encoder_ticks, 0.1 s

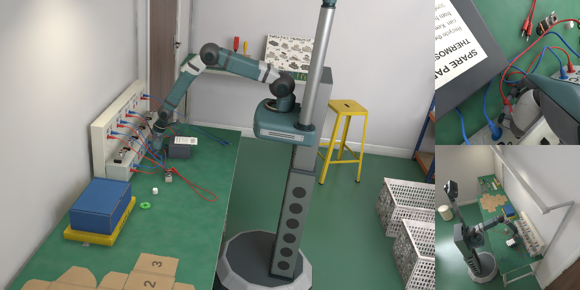R joints -6 66 87 9 -107, 649 23 831, 47 -53 -70, -12 75 -65, 1, tips 17 34 106, 19 54 109, 7 46 62. Torso joints 769. Base. Camera 31 1718 1824, 15 -87 -47, -97 -21 8
1982,2803,3033,2152,827,1,17,34,106,19,54,109,7,46,62,769,0,0,2048

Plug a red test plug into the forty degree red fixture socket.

1983,2809,3029,2117,836,0,19,46,99,22,38,98,7,46,62,769,0,0,2048
